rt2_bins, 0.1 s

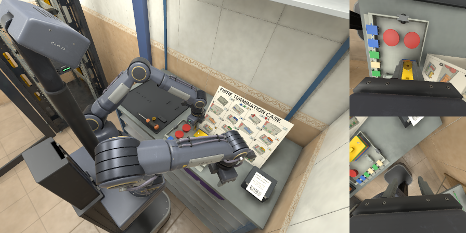R 242 -401 253, 0 0 -100, -50 -86 -1, 56. L 467 -124 98, -1 1 -100, 100 6 -1, 24. Base. Camera -68 -456 902, 48 44 -76, 69 -72 2

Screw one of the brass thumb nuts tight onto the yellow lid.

0 128 128 128 128 128 128 126 130 121 125 129 129 134 223 128 128 128
